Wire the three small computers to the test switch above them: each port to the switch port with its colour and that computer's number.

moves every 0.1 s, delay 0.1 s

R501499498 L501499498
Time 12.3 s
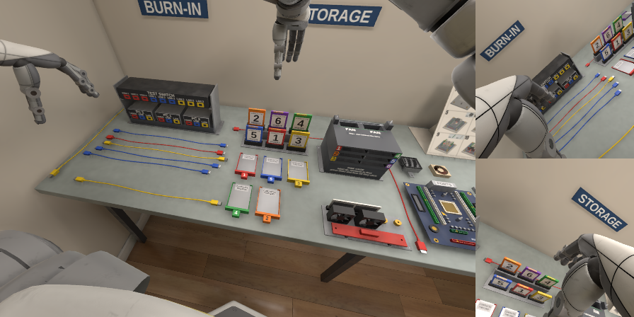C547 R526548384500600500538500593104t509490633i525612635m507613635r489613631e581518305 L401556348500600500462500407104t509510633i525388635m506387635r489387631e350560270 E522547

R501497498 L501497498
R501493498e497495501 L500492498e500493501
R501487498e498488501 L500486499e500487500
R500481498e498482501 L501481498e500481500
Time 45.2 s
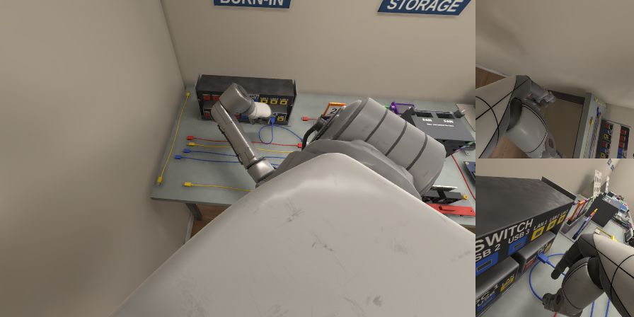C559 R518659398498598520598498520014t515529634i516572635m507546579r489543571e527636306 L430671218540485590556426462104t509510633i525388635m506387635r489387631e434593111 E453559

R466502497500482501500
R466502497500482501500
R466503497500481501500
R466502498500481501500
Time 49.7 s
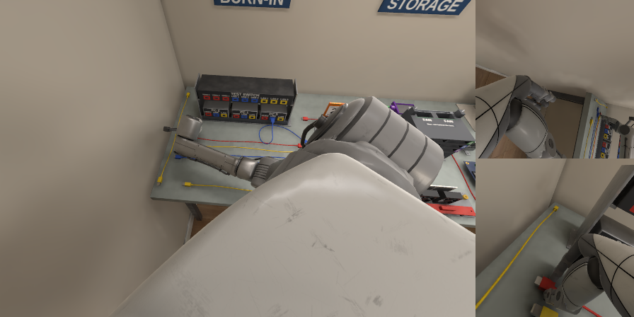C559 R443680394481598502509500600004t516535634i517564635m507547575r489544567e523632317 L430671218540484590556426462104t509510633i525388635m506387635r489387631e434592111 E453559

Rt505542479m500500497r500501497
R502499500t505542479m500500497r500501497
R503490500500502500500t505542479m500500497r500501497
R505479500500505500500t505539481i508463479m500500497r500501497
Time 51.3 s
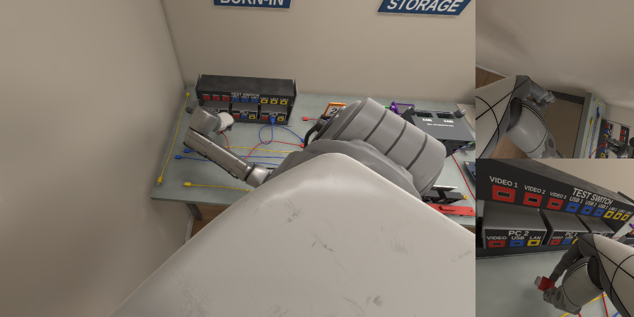C559 R481667391487598515574499567005t516535634i517564635m507548568r489546560e530636308 L430671218540485590556426462104t509510633i525388635m506387635r489387631e434592111 E453559

R535498498500519499500t505541479
R535498497500519499500t505541479
R536498497500518499500t505541479e503501498
R536498498500518499500t505541479e504500500
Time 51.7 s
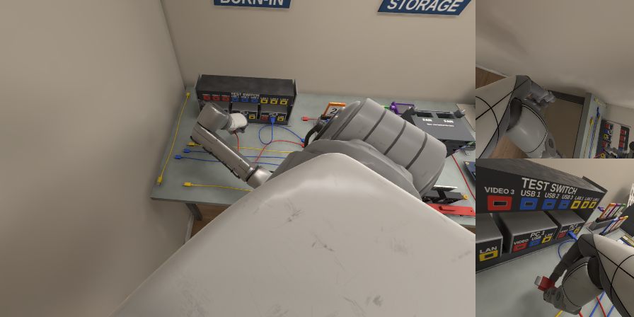C559 R496666390492598518590499543005t516535634i517564635m507548568r489546560e531637305 L430671218540485590556426462104t509510633i525388635m506387635r489387631e434592111 E453559

R536498499500519500500t505541479e498500498
R535499500500519500500t505541479e494500498
R534501502500518499500t505541479
R533502505500518499500t505541479
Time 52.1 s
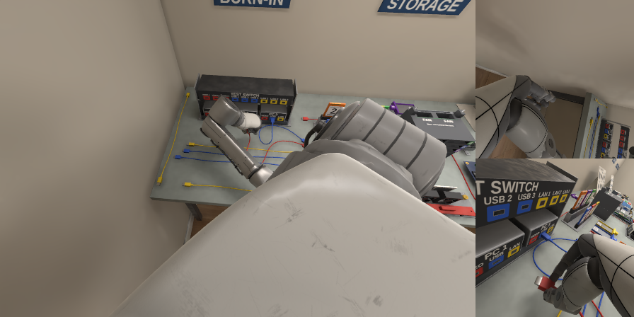C559 R511666390498598519599499516005t516535634i517564635m507548568r489546560e531637303 L430671218540485590556426462104t509510633i525388635m506387635r489387631e434592111 E453559

R532504508500518499500t505541479
R529506510500516499500t504538482i507463480
R524507510500510500500t504537483i507464481
R517506509500504500500t503533486i506467484r500500499
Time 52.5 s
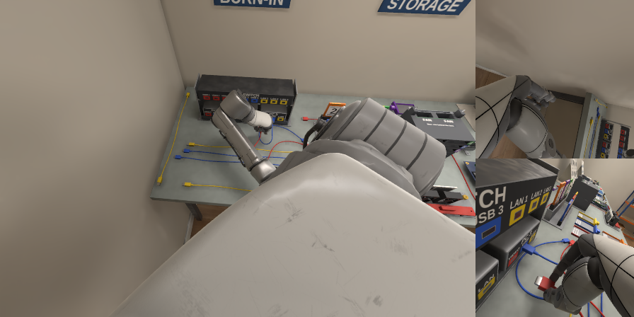C559 R525668394503598519600498492005t516535634i517564635m507548568r489546560e530636307 L430671218540485590556426462104t509510633i525388635m506387635r489387631e434592111 E453559

R510502504t503529488i505471486
R504499501t502521493i504478491m500501499r500501499
Rt501519494i503480492
Rt502520494
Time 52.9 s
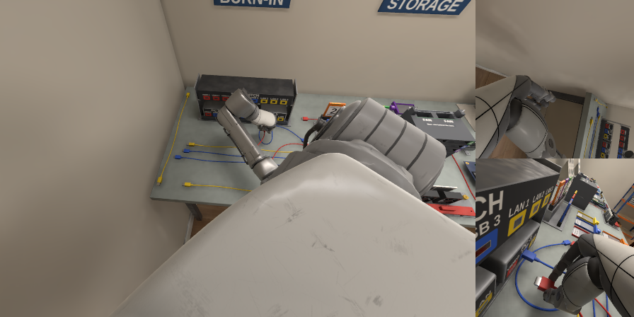C559 R528669396504598519599498490006t516535634i520564636m507549567r489547559e531636309 L430671218540485590556426462104t509510633i525388635m506387635r489387631e434592111 E453559

Rt502520493m500500501r500500501
Rt502521493
Rt502521493
Rt502521493
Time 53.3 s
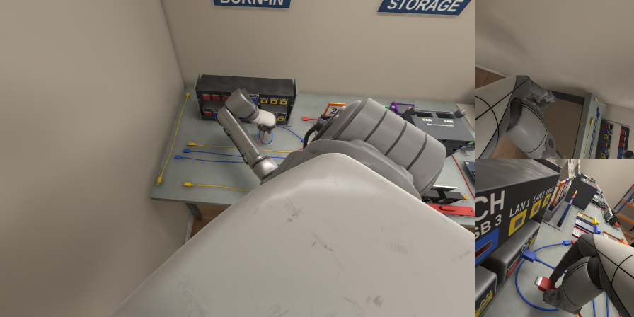C559 R528669396504598519599498490007t516534634i517564635m507549567r489547560e531636309 L430671218540485590556426462104t509510633i525388635m506387635r489387631e434592111 E453559

Rt502521493
R502500504t502521493
R502500512t502521493
R503499518499500500500t502521493
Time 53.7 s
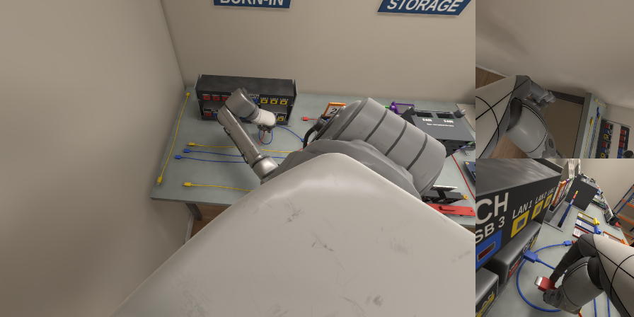C559 R528669398504598519599498490007t516534634i517564635m507549568r489547560e531636310 L430671218540485590556426462104t509510633i525388635m506387635r489387631e434592111 E453559

R503499519t502521493
R502499517t502521493e494495513
R502499512t502521493e491497508
R502498507t502521493e493498504
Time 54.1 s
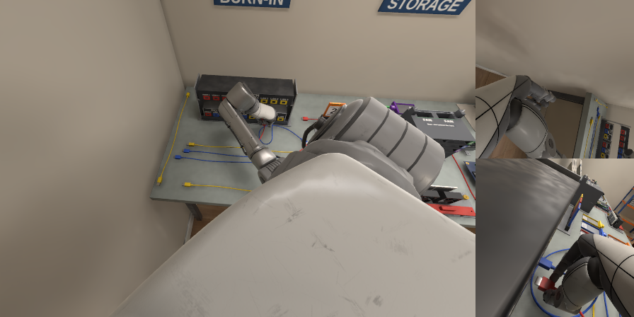C559 R529669405504598518599498490007t516534634i517564635m507549568r489547560e529633316 L430671218540485590556426462104t509510633i525388635m506387635r489387631e434592111 E453559

R501499504t502521493
R501499503t502521493
R501500504t502521493
R501500505t502523492i504478491
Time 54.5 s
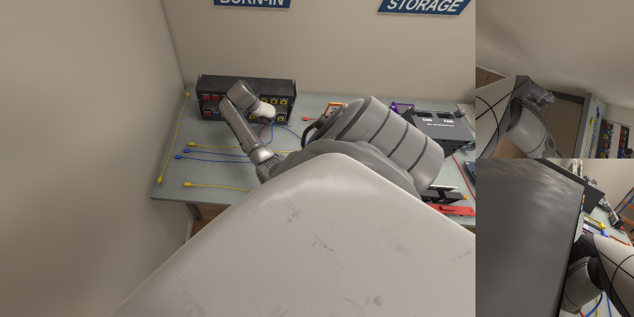C559 R529669407504598518599498490007t516534634i517564635m507549568r489547560e527632318 L430671218540485590556426462104t509510633i525388635m506387635r489387631e434592111 E453559

R501500506t503527490i505474489
R502500507t504531487i506470486
R502501507t504535484i507467483
R502501508t505539482i508463480
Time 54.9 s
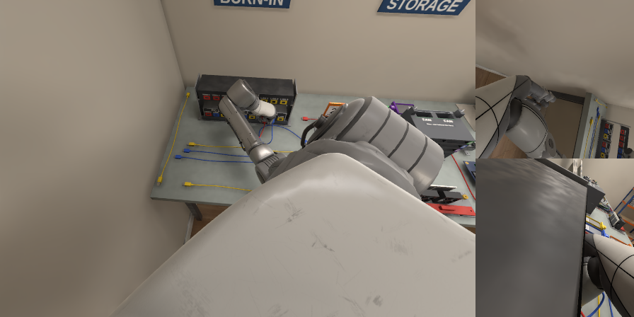C559 R529669409504598518599498490006t516534634i517564635m507549568r489547560e527632320 L430671218540484590556426462104t509510633i525388635m506387635r489387631e434592112 E453559

R502501510t506542479i509460477
R502501509t506542479
Rt506542478
Rt506542478
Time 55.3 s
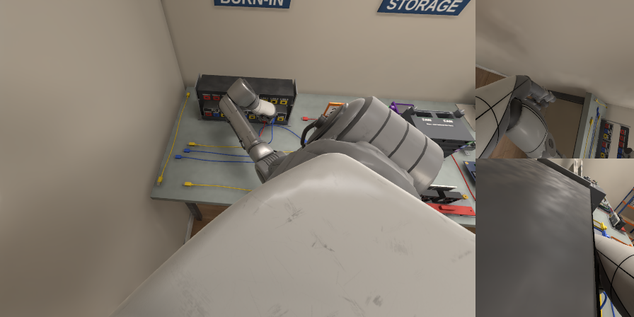C559 R530669411504598518599498490006t516535634i517564635m507549568r489547560e527631322 L430671219540484590556426462104t509510633i525388635m506387635r489387631e434592112 E453559

Rt506542478
Rt506542479
R502501504t502523492i504478491
R502501500t500500499i500499500
R501501499t500499500i500501500
Ri500501500
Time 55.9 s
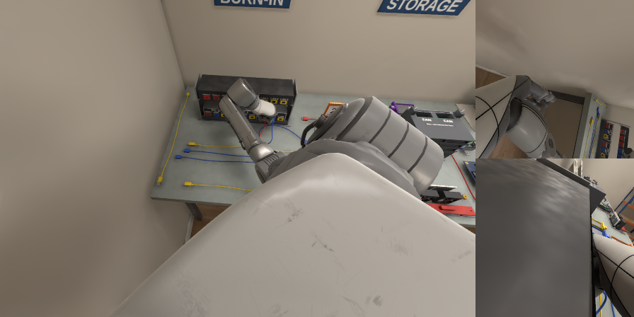C559 R530669410504598518599498490007t516534634i517565635m507549568r489547560e527631321 L430671219540484590556426462104t509510633i525388635m506387635r489387631e435592111 E453559

R501499499t500501500i500501500
R501497497t500500499
R501494496t500497499i500504499
R500491495
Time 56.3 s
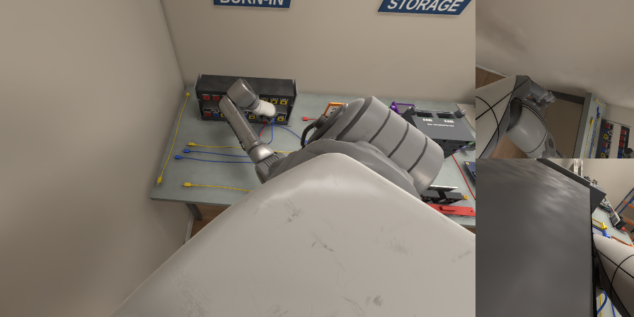C559 R529669409504598518599498490010t516532634i517567636m507549568r489547560e527631319 L430671218540485590556426462104t509510633i525388635m506387635r489387631e434592111 E453559

R500488494i500503500
R500486493t500500501m500501504r500498505
R494487489500498500500t500502501i499499501m499498513r500496511
R484488485500494500500t501509499i501492498m499498511r500497509
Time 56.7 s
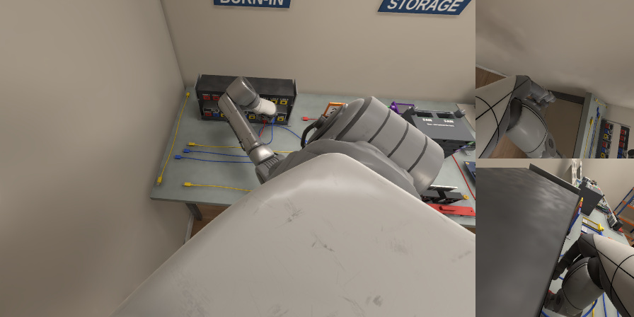C559 R529664407504598519599498490015t515529633i517571635m507549569r489547561e527632318 L430671218540485590556426462104t509510633i525388635m506387635r489387631e434592111 E453559

R475490484500489500500t500501500i500499500m499498507r500499506
R471492485501485500500t500499500m500500502e502506485
R470496486501482500500
R470499488500481501500
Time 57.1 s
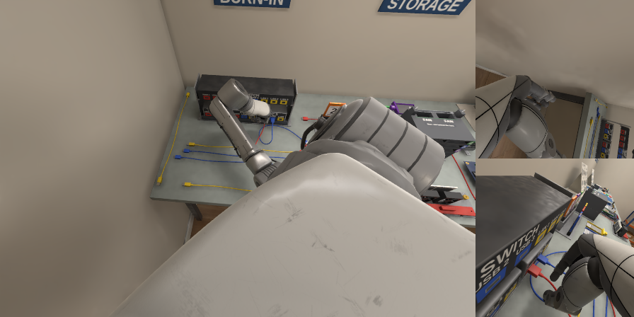C559 R519660400501598520600498506009t516533634i517568635m506547580r489544571e526634312 L430671218540485590556426462104t509510633i525388635m506387635r489387631e434592111 E453559

R469501490500481501500
R468502491500481501500
R468502491500481501500
R469502491501481501500
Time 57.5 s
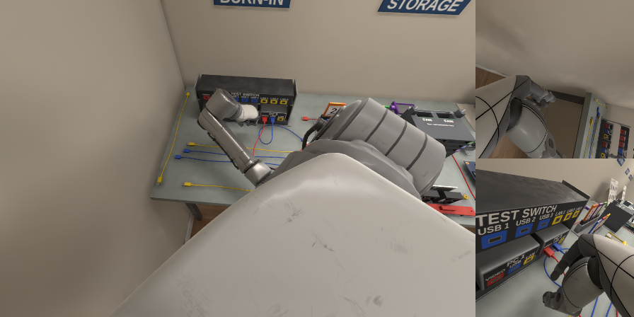C559 R504660396495598519594498534011t515531634i517569635m507547580r489544571e527636306 L430670218540485590556426462104t509510633i525388635m506387635r489387631e434592111 E453559

R470503492501481501500e507502494
R469503492500481502500e507501496
R469503492500481502500
R469503493501481501500e506500499
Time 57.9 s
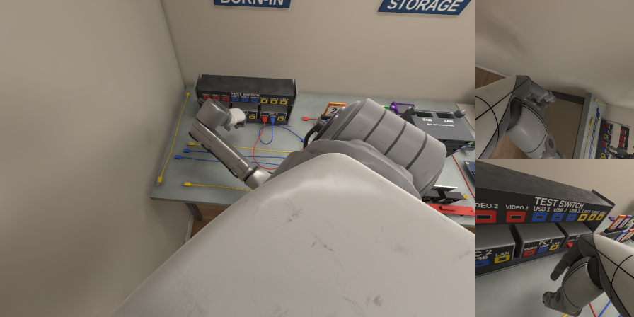C559 R490661392489598518580499560011t515531634i517569635m507547580r489544571e529637303 L430671218540485590556426462104t509510633i525388635m506387635r489387631e434592111 E453559

R469502493501481501500e513499508
R469502492500481502500e513498511
R469503493499481502500e507498508
R469503493500481502500e503498506
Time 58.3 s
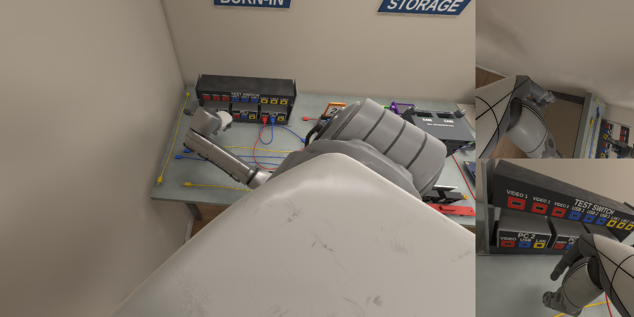C559 R475663388483598514560498580011t515531634i517569635m507547580r489544571e533637305 L430671218540485590556426462104t509510633i525388635m506387635r489387631e434592111 E453559

R469503493500481502500
R469504493500481502500
R470507493500481502500
R472512494500481501500e498500501
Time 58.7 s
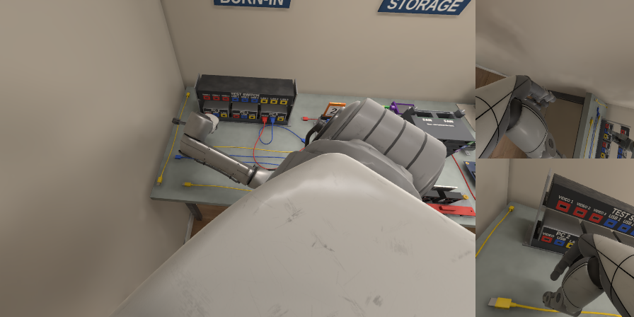C559 R460665385479597508534499594011t515531634i517569635m507547580r489544571e533636308 L430671218540485590556426462104t509510633i525388635m506387635r489387631e434592111 E453559

R479517496500485501500e499500500
R489521498500491502500
R498517500500496502500
R502508500
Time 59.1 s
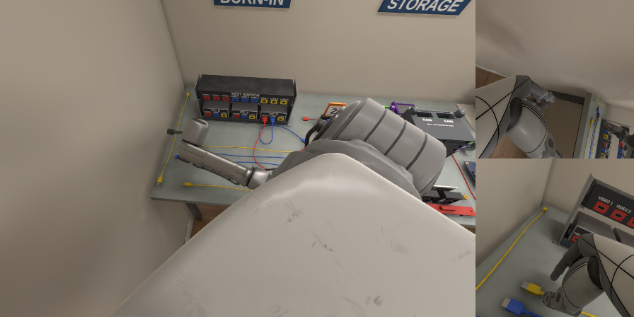C559 R450672383476597503512500599011t515531634i517569635m507547580r489544571e533636308 L430671218540485590556426462104t509510633i525388635m506387635r489387631e434592111 E453559

R502502500500500500500
hold
hold
R494504502500498500500
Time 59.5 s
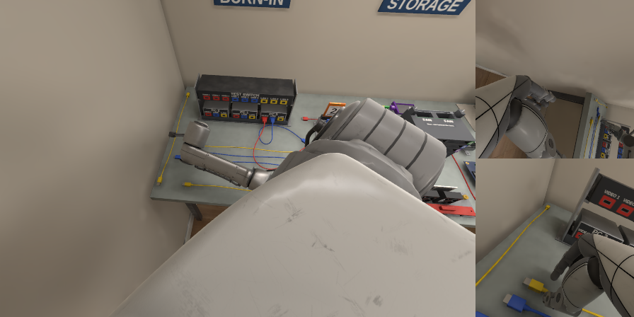C559 R450675383476597503511500599011t515531634i517569635m507547580r489544571e533636308 L430671218540485590556426462104t509510633i525388635m506387635r489387631e434592111 E453559

R489509503500497500500
R492511502
R497510501
R500507500500500501500
